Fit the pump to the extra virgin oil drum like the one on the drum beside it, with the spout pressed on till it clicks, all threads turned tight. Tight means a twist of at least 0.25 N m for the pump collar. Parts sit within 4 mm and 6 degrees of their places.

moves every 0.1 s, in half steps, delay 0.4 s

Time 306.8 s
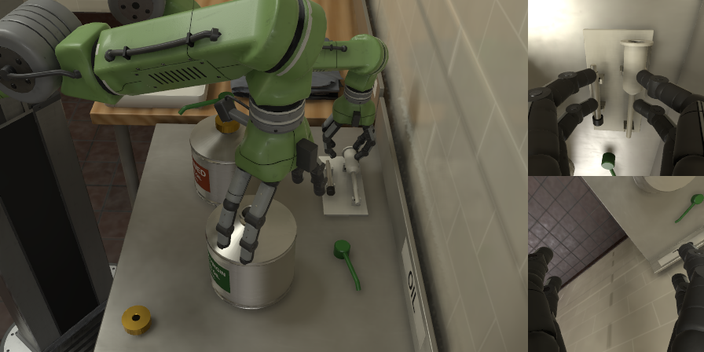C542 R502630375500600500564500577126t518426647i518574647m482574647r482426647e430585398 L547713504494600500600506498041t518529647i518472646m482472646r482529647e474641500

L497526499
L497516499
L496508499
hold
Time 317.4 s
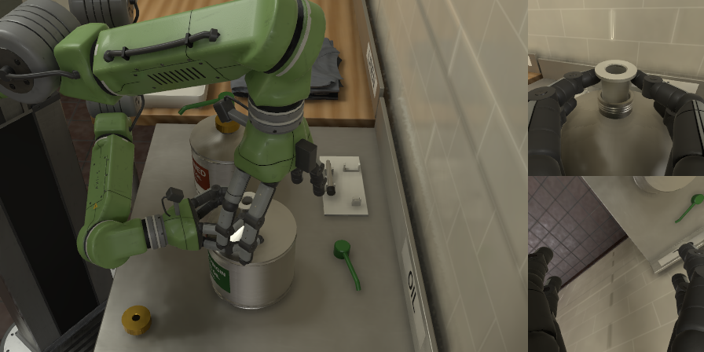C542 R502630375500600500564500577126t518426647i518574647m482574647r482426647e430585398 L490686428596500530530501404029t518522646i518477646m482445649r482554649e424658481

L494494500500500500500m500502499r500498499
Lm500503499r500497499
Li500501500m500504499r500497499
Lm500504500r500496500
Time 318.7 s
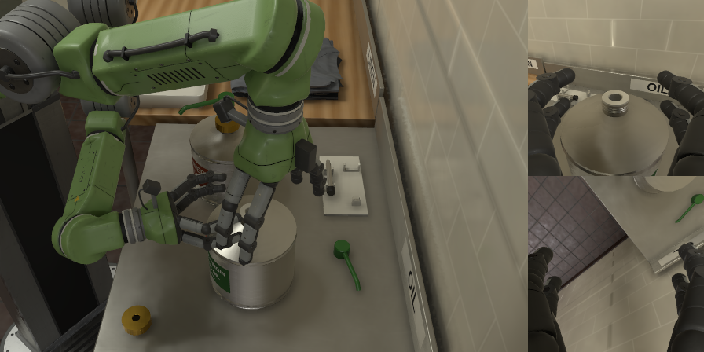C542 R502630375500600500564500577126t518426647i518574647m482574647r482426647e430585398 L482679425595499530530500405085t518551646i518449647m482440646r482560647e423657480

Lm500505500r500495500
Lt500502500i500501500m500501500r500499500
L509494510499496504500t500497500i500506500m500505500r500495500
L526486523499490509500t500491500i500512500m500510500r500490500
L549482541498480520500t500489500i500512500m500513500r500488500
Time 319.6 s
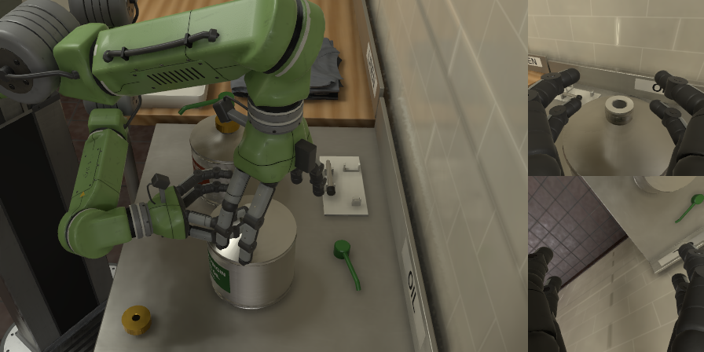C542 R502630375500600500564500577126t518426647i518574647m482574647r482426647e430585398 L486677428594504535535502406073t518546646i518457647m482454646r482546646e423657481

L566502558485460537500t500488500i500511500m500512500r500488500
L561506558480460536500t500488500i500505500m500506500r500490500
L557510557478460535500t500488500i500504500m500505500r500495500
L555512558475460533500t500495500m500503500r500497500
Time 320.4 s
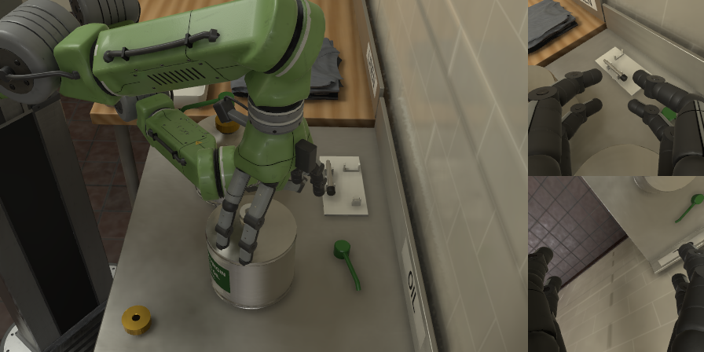C542 R502630375500600500564500577126t518426647i518574647m482574647r482426647e430585398 L514679455546555570576516437029t518523647i518478647m482477646r482522647e438652474

L542532564462462519500t500501501i500496501m500497501r500504501
L540536565460464513500
L537540568459464509500
L535546573456464506500t500501500
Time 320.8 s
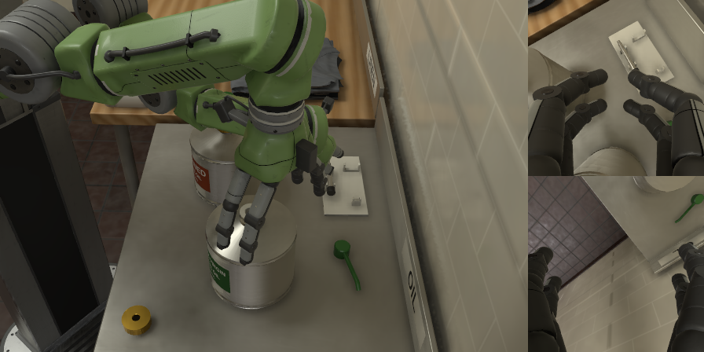C542 R502630375500600500564500577126t518426647i518574647m482574647r482426647e430585398 L525685467513577562588520457021t518520646i518483646m482482646r482517646e453646474

L532554578457464504500
L527558575460468500500
L521556571467472496500
L512548557475478494500
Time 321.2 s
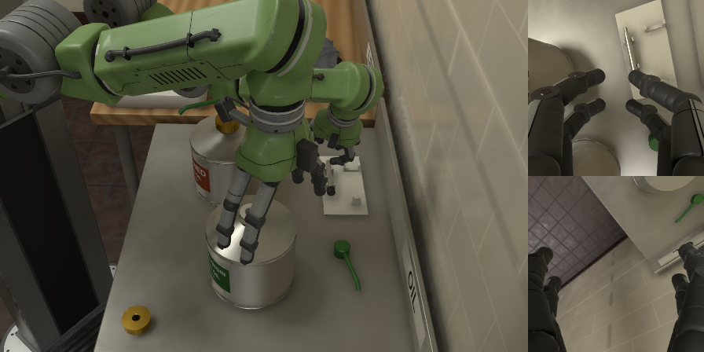C542 R502630375500600500564500577126t518426647i518574647m482574647r482426647e430585398 L533694481490592537595520477024t518520647i518480647m482480646r482520647e465642481

L507536542484486495500
L500522525491492497500
hold
hold
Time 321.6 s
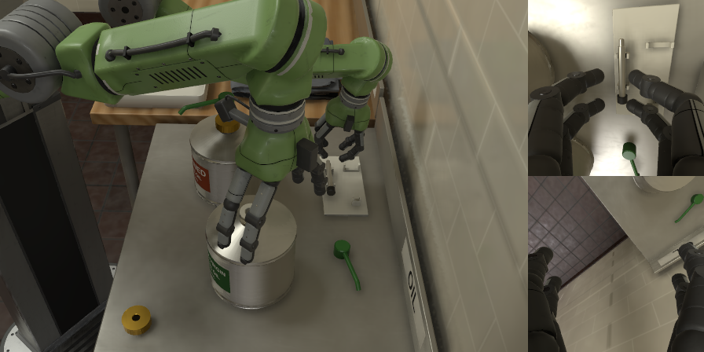C542 R502630375500600500564500577126t518426647i518574647m482574647r482426647e430585398 L539707496484598507599516495024t518520647i518480647m482480646r482520647e471642494

L497498499
hold
hold
L496506499
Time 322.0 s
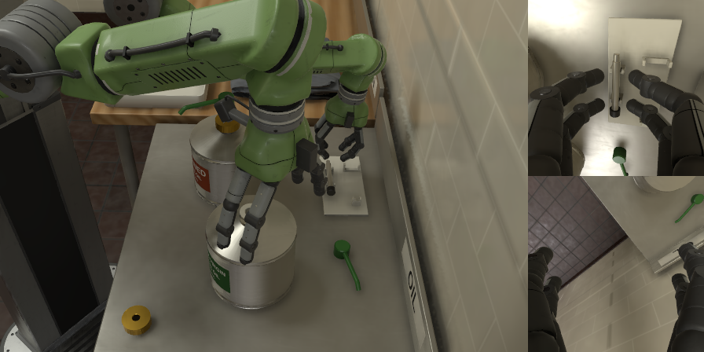C542 R502630375500600500564500577126t518426647i518574647m482574647r482426647e430585398 L539711500486599500599514499025t518520647i518480647m482480646r482520647e471643498

L494520500
L491532499
L492536501501500497500
L491536499
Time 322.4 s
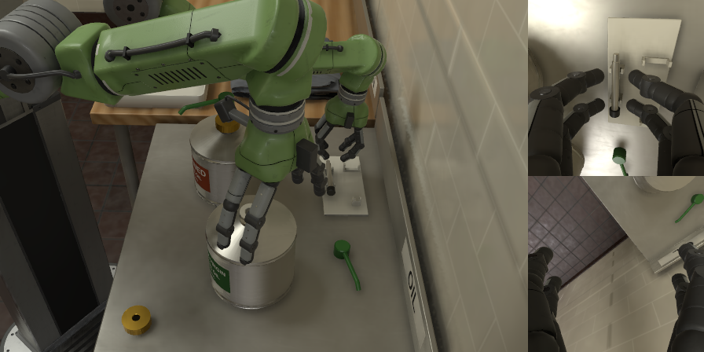C542 R502630375500600500564500577126t518426647i518574647m482574647r482426647e430585398 L540711500486599500599514499025t518520647i518480647m482480646r482520647e471643498

L492534501
L492526501
L494518500
L494512500500500500500
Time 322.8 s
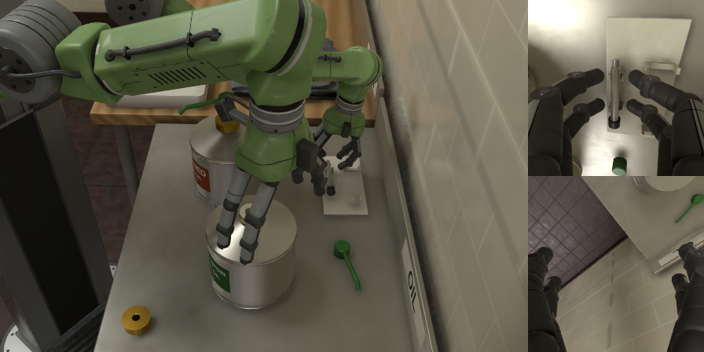C542 R502630375500600500564500577126t518426647i518574647m482574647r482426647e430585398 L539718500486599501599514499025t518520647i518480647m482480646r482520647e470644498

hold
hold
hold
hold
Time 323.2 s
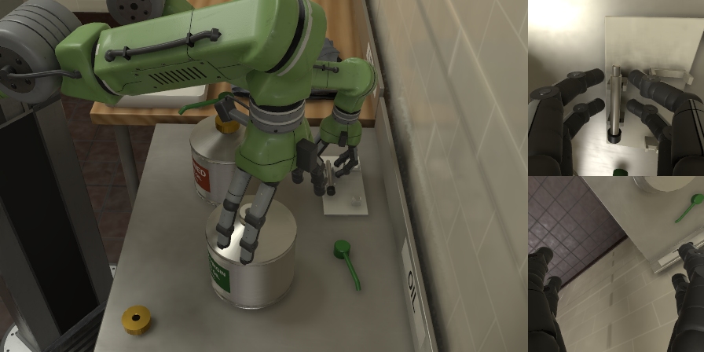C542 R502630375500600500564500577126t518426647i518574647m482574647r482426647e430585398 L538724500486599501599514499025t518520647i518480647m482480646r482520647e470645498

hold
L497496499
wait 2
Lt500499500i500501500r500499500
Lt500495500i500505500m500505500r500495500
hold
Lt500495500i500505500r500495500
Lt500495500i500505500m500505500r500495500
Lt500495500i500505500m500505500r500495500
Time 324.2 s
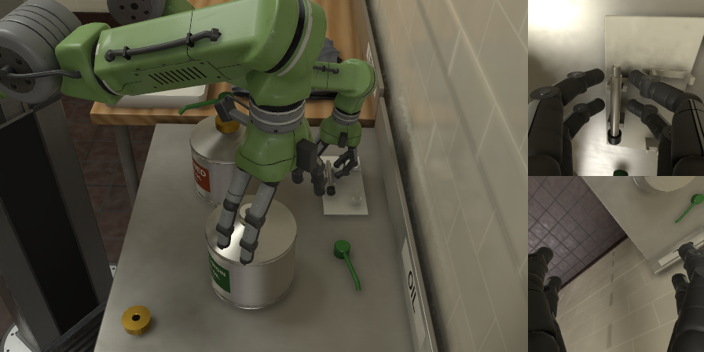C542 R502630375500600500564500577126t518426647i518574647m482574647r482426647e430585398 L538724500486599501599514499024t518520647i518480647m482480646r482520647e470644498

Lt500495500i500505500m500505500r500495500
Lt500500499i500501500m500505500r500495500
Lt500495498i500507497m500506497r500493497
Lt500487494i500519491m500517492r500483492
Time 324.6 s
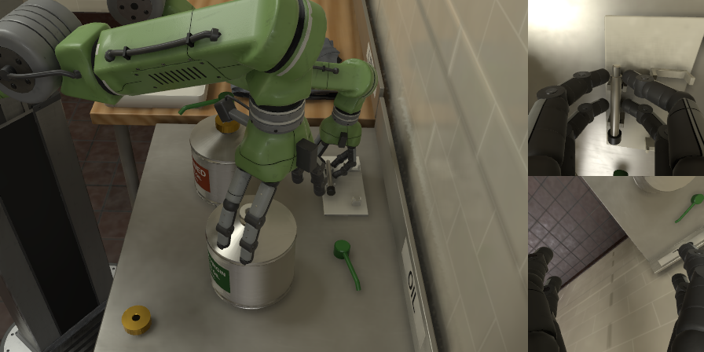C542 R502630375500600500564500577126t518426647i518574647m482574647r482426647e430585398 L538724500486599501599514499011t518513647i518486647m482485647r482514647e470644498

Lt500480491i500528485m500526485r500473485
L496484499t500480490i500529484m500528484r500472484
L496464499
L495442485506506500500m500527485
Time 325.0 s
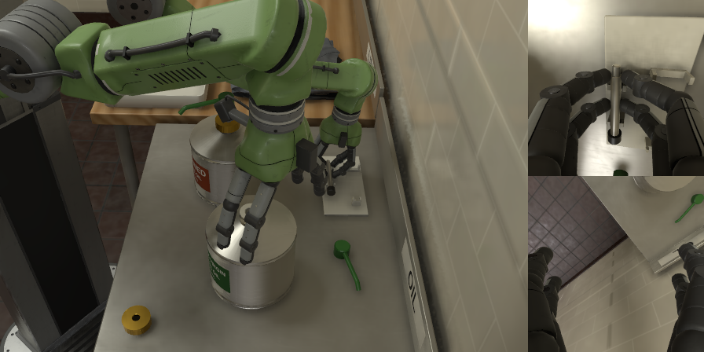C542 R502630375500600500564500577126t518426647i518574647m482574647r482426647e430585398 L538724500486599501599514499008t518512646i518488647m482488647r482512647e470644498

L493422465515514499500
L488408443523524501500
L481404428532530500500
L478408425539534496500
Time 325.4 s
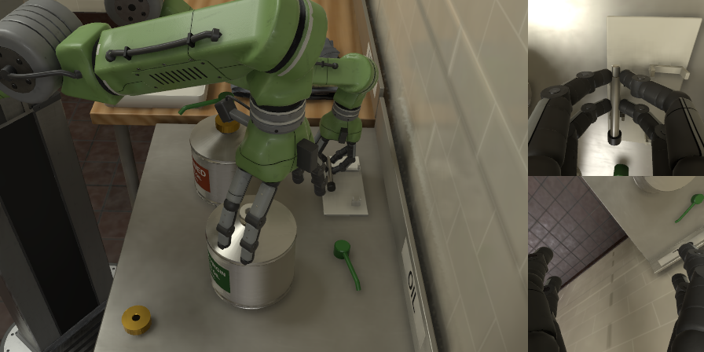C542 R502630375500600500564500577126t518426647i518574647m482574647r482426647e430585398 L537720500487599501599513499005t518510646i518489646m482489646r482510646e469645498

L474414428540538493500
L471422432539538491500
L468428435539538489500
L467434437537536486500
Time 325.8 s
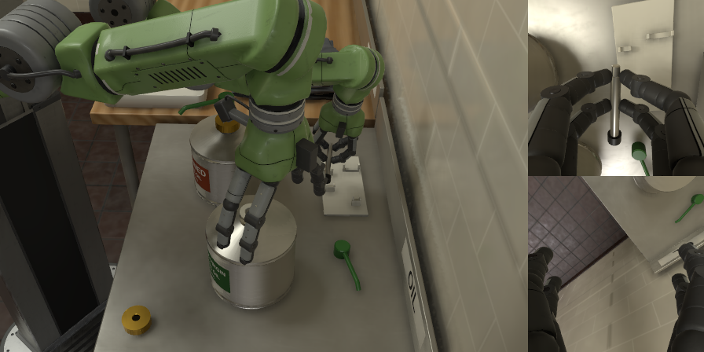C542 R502630375500600500564500577126t518426647i518574647m482574647r482426647e430585398 L535701488490597522598514483005t518510646i518489646m482489646r482510646e466644490

L464438440536536482500
L462444441535536478500
L460448442534536476500
L458452444532536475500
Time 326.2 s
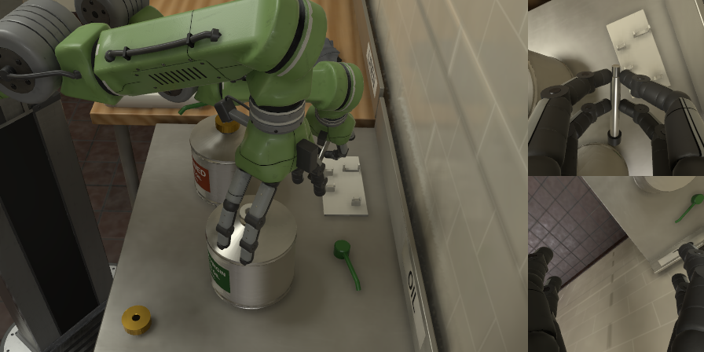C542 R502630375500600500564500577126t518426647i518574647m482574647r482426647e430585398 L530685475507587549591515461005t518510646i518489646m482489646r482510646e459644480

L455458445531536473500
L453462446528536470500
L450466445525536467500
L446472444522536465500
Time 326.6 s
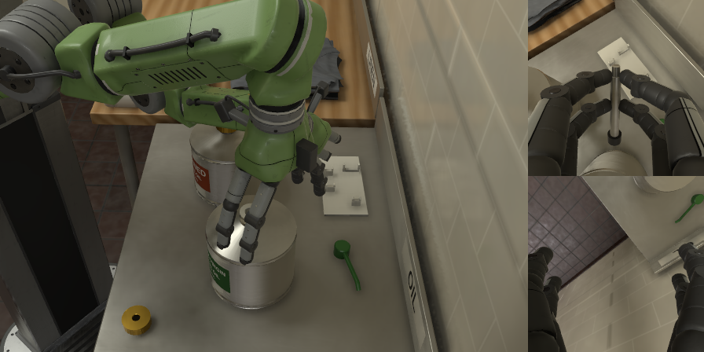C542 R502630375500600500564500577126t518426647i518574647m482574647r482426647e430585398 L523673463535569563580513442005t518510646i518489646m482489646r482510646e448647475

L441478443520536464500
L436486441517536461500
L433494438514536460500
L432502440511534463500
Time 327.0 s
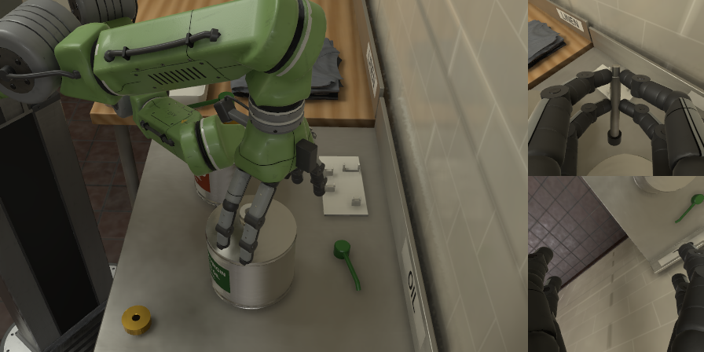C542 R502630375500600500564500577126t518426647i518574647m482574647r482426647e430585398 L515664451565545561565509425005t518510646i518489646m482489646r482510646e436652477

L433510444506530468500
L443516456505522475500
L458514468503514482500
L475510481501508489500
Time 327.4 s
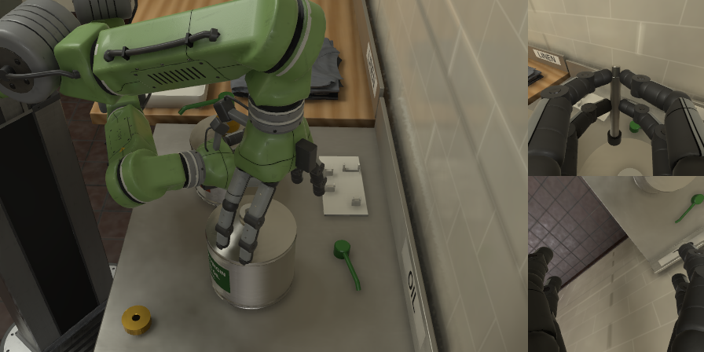C542 R502630375500600500564500577126t518426647i518574647m482574647r482426647e430585398 L502661437588517545545504411005t518510646i518489646m482489646r482510646e427655483

Le500508494
L496500499
hold
hold
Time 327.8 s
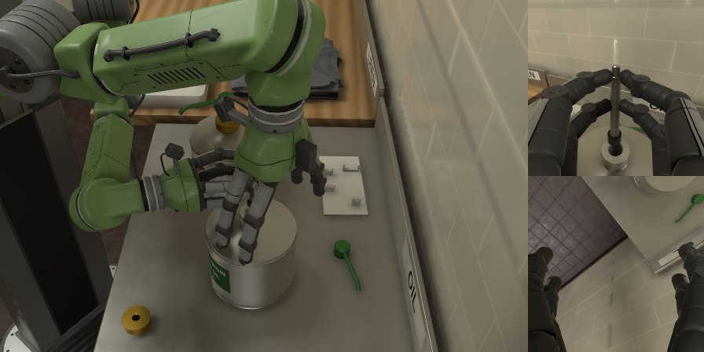C542 R502630375500600500564500577126t518426647i518574647m482574647r482426647e430585398 L492663428595500532532500405005t518510646i518489646m482489646r482510646e424656485

hold
L499500503
L501500502
L501500502
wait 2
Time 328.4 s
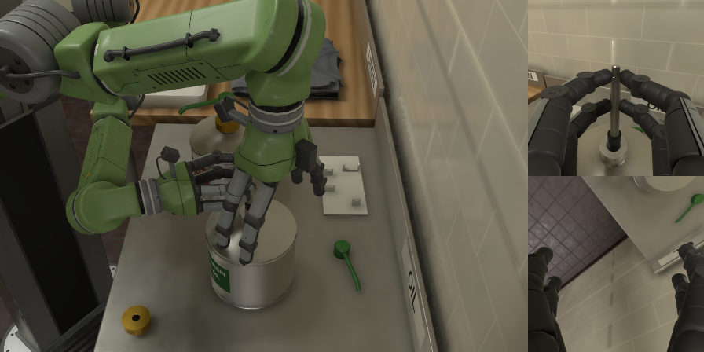C542 R502630375500600500564500577126t518426647i518574647m482574647r482426647e430585398 L491663428595500531531500405005t518510646i518489646m482489646r482510646e424657485

L496500501
L496504501502500499500
L496506501501498497500
L496508501
L496510501
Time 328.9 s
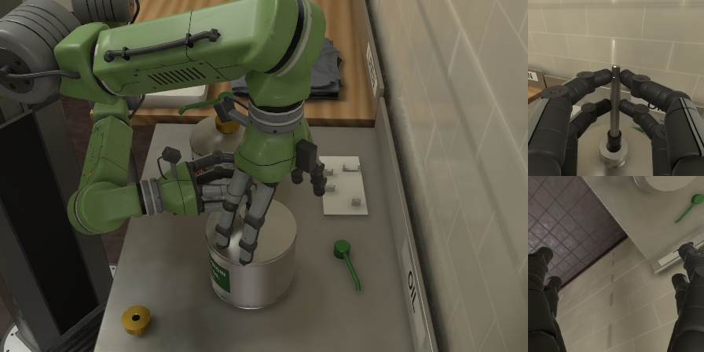C542 R502630375500600500564500577126t518426647i518574647m482574647r482426647e430585398 L492664428595500531531500405005t518510646i518489646m482489646r482510646e424657485

L498512501
L498510501
L498510501
L498512501
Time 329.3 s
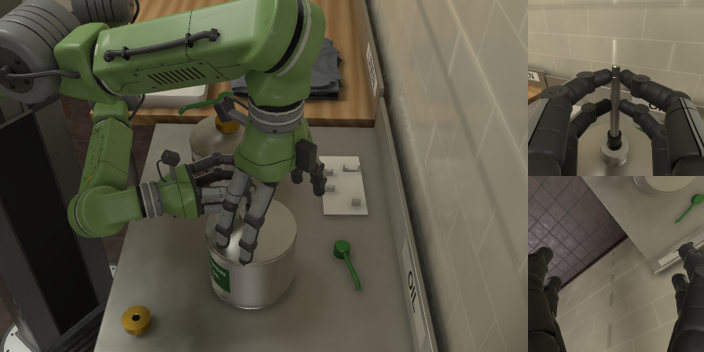C542 R502630375500600500564500577126t518426647i518574647m482574647r482426647e430585398 L491665428595499532532500405005t518510646i518489646m482489646r482510646e424657484

L498516501
L499518503
L499518503
L498518501
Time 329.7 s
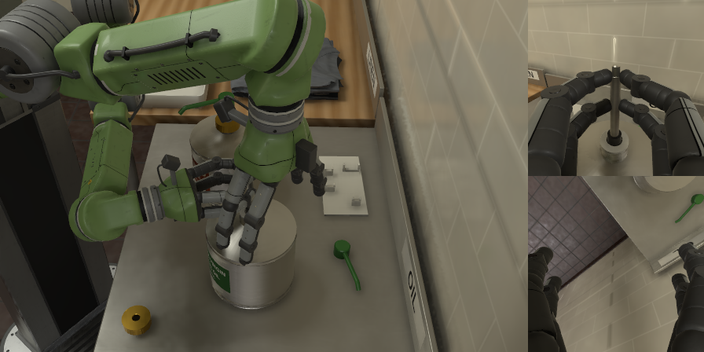C542 R502630375500600500564500577126t518426647i518574647m482574647r482426647e430585398 L491667428595498532532500405005t518510646i518489646m482489646r482510646e424657484

L498516501
L499516503
L499518503
L499518503
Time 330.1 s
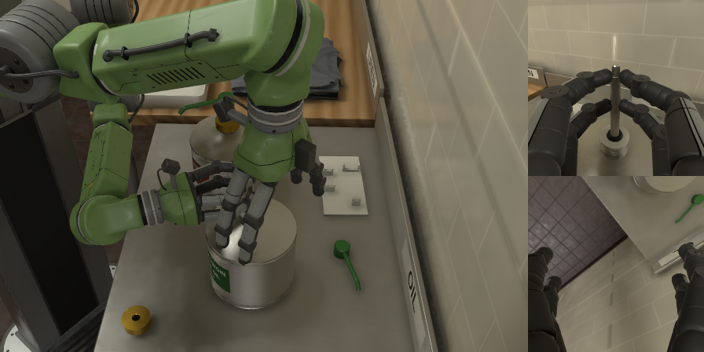C542 R502630375500600500564500577126t518426647i518574647m482574647r482426647e430585398 L491669428595498532532500405005t519510646i518489646m482489646r482510646e424657483

L498518501
L499518503
L499518503
L499518503
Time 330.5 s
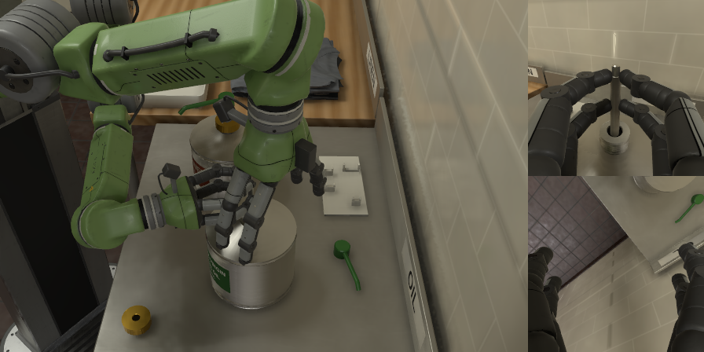C542 R502630375500600500564500577126t518426647i518574647m482574647r482426647e430585398 L491672428595498532532500405005t519510646i518489646m482489646r482510646e424657483

L498518501
L498518501
L499518503
L499518503
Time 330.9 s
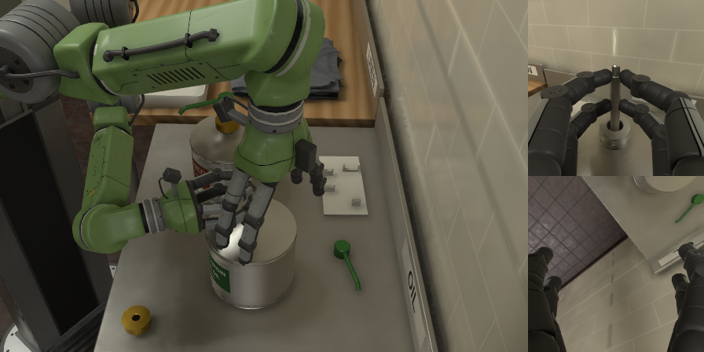C542 R502630375500600500564500577126t518426647i518574647m482574647r482426647e430585398 L491674428595498532532500405005t519510646i518489646m482489646r482510646e424657482

L499518503
L499516503
L499512503
hold
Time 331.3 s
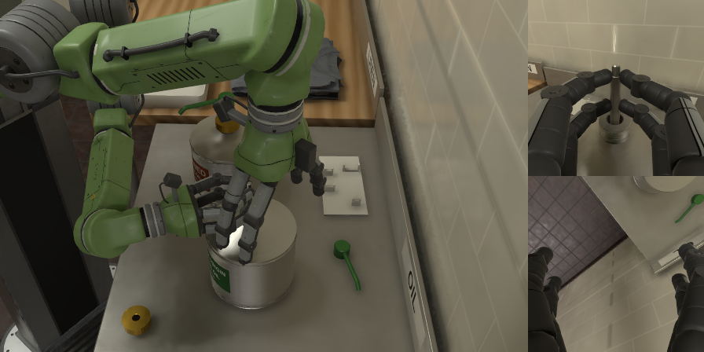C542 R502630375500600500564500577126t518426647i518574647m482574647r482426647e430585398 L491677428595498532532500405005t519510646i518489646m482489646r482510646e424657482

hold
R494500502 Lt500482491m500526487r500475486
R474510504t500506500i500494500m500494500r500506500 L498504501t500491496i500514494m500513495r500487494
R454522507500496500500t500512500i500489500m500489500r500511500 L498502501t500501500i500500501m500500501r500499500
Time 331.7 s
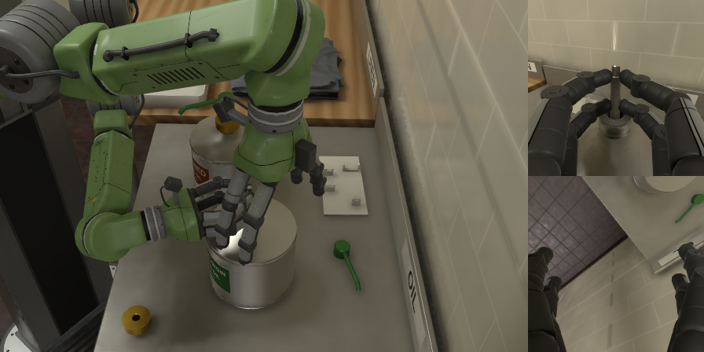C542 R502630375500600500564500577126t518426647i518574647m482574647r482426647e430585398 L491679428595498532532500405005t519510646i518489646m482489646r482510646e424657481

R446536509500476500500t500511500i500489500m500489500r500511500 L498498501i500499500m500499500r500501500
R445546512499454503500t500509499i500489499m500489499r500511499e456548512 L494496502t500501500i500499500m500499500r500501500
R448552515499444504500t500506500i500489500m500489500r500511500e458548514 L477490495t500502499i500498499m500498499r500502499e501502502
R453556516499442504500t500505500i500489500m500489500r500511500 L453486492499502498500t500503499i500497499m500497499r500503499e492498496
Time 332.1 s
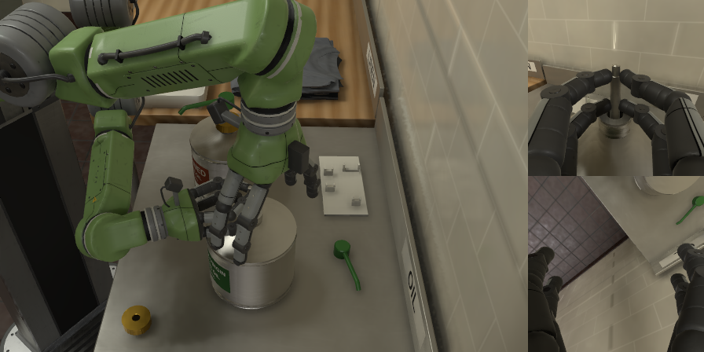C542 R499631375500600500564500577125t518430647i518570647m482570647r482430647e429587399 L491679428595498532532500405006t519510646i518488647m482488646r482511646e424657481

R454558515501442502500t500506500i500488500m500488500r500512500 L419494504498514501500t500509500i500491500m500491500r500509500
R453560518501442502500t500507500i500489500m500489500r500511500 L393510520499528504500t500509501r500509501
R452562520501442502500t500508500i500489500m500489500r500511500 L395538541498542507500
R452564522501442502500t500508500i500489500m500489500r500511500 L413566554499550511500i500497500m500497500r500504500
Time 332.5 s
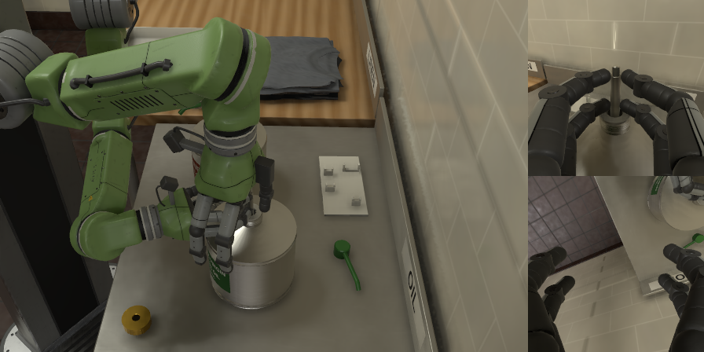C542 R488641377499600499536501593098t518442647i518556647m482556647r482444647e419597401 L488677427595499532532500405011t519513646i518486647m482486646r482513646e424658482

R454568521501444502500t500508500i500495500m500495500r500505500 L441590557501554515500r500502500
R456570521501444502500t500509500i500495500m500495500r500505500 L467602553501554516500t500501500
R454574521501444502500t500509500 L490600539502546514500
R451578523502442499500t500503500i500490499m500490499r500510499e447550519 L504590526504538511500e523496532
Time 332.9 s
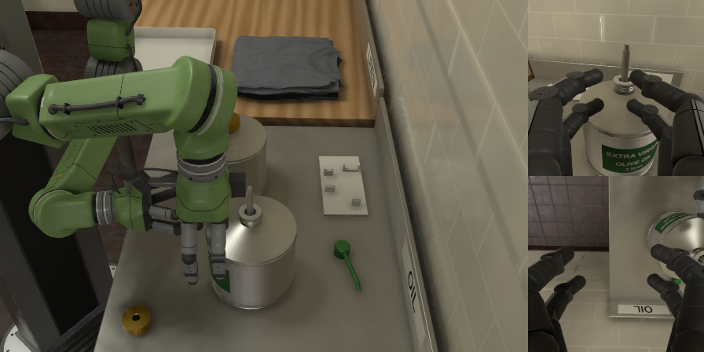C542 R478655381498600499493501600077t518450647i518543647m482543647r482457647e409606405 L468682431600502509509500400028t519522647i518478647m482478647r482521647e422659494

R447582524502442499500t500518497i500470492m500470492r500530492e444560521 L509570514503528509500e519490534
R441586526502444499500t500502500i500499500m500499500r500501500e440560522 L509548508503518509500e510494524
R436590529502444499500i500509501m500509501r500491501 L505526503502510506500e504498513
R435594532502444499500i500517503m500517503r500483503 Le501500504
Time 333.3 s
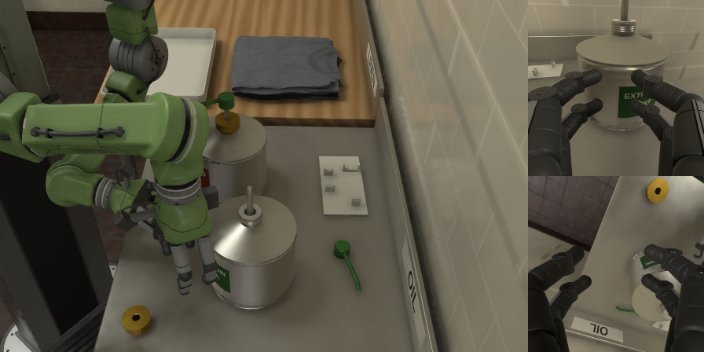C542 R469670385498600499453500588060t518461647i518537647m482537647r482463647e398615409 L462703439596512473473500404030t519523647i518477647m482477646r482523646e432657514

R433600533502446499500
R433600535501452497500
R439588533499460498500
R448574528499470498500
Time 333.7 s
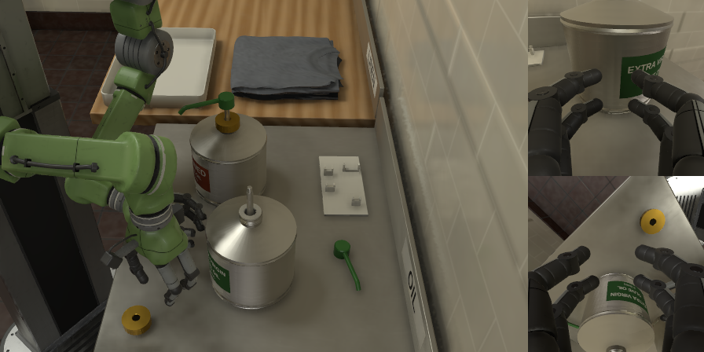C542 R456689391499600500421499561051t518465647i518531646m482531646r482469646e385627413 L463712440591517463462500407030t519523647i518477647m482477646r482523646e434656519

R461556521502480499500
R471540516502486499500
R486520509
hold
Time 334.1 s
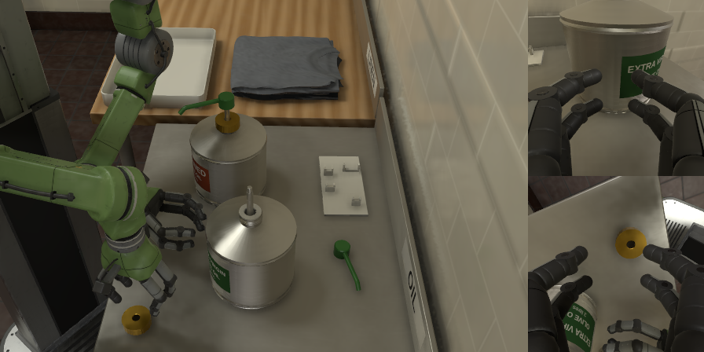C542 R443708397500600500405500531057t518463647i518536646m482536646r482464646e371634418 L463712440591517463462500407030t519523647i518477647m482477646r482523646e434656519

hold
hold
hold
R497514499
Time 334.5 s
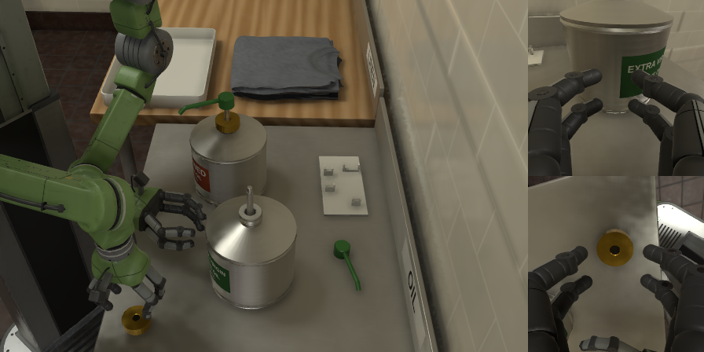C542 R438716400500600500403500523057t518463647i518536646m482536646r482464646e366637420 L463712440591517463462500407030t519523647i518477647m482477646r482523646e434656519

R499528498498500501500
R499538498
R499540498
R499538498
R498532501
R498526501
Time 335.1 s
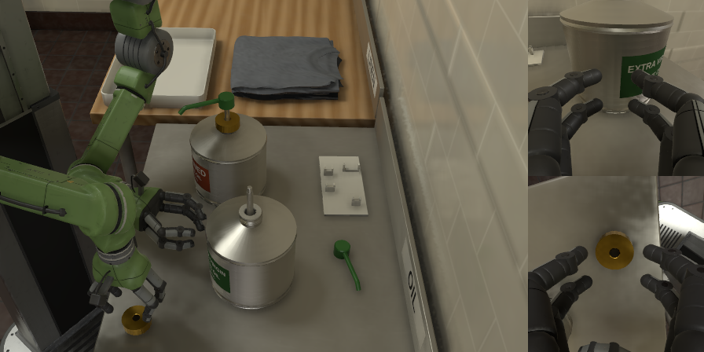C542 R438719400500600500403500523057t518463647i518536646m482536646r482464646e366638419 L463712440591517463462500407030t519523647i518477647m482477646r482523646e434656519

R498518501
R498508501
R498502501
hold
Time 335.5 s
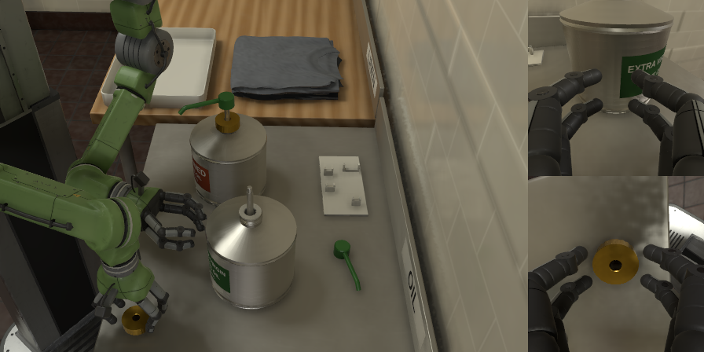C542 R438727400499600500403500523057t518463647i518536646m482536646r482464646e368641419 L463712440591517463462500407030t519523647i518477647m482477646r482523646e434656519

hold
R498500501t500506500i500495500m500495500r500505500
Rt500511500i500489500m500489500r500511500
Rt500504499i500494499m500494499r500506499
Rt500513496i500480495m500480495r500520495
Rt500504500i500498500m500498500r500499500
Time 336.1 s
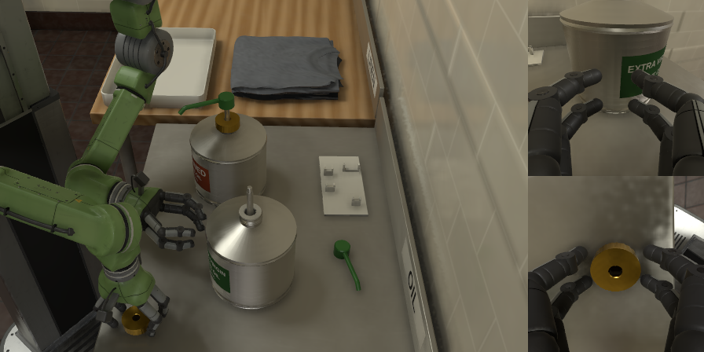C542 R438729400500600500403500523057t518463647i518536646m482536646r482464646e368642419 L463712440591517463462500407030t519523647i518477647m482477646r482523646e434656519

Rt500505499i500493499m500493499r500508499
Rt500515496i500479493m500479493r500523493
Rt500525490i500464484m500464484r500537484
R500488500t500526489i500463482m500462482r500538482
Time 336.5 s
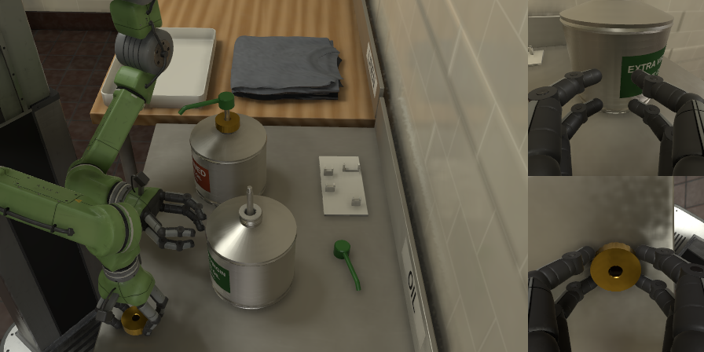C542 R438729400500600500403500523039t518472646i518527645m482527645r482472646e368642419 L463712440591517463462500407030t519523647i518477647m482477646r482523646e434656519

R500466500m500463483
R501438510500492500500i500464483
R506412530500476500500t499524490
R512396544499460503500
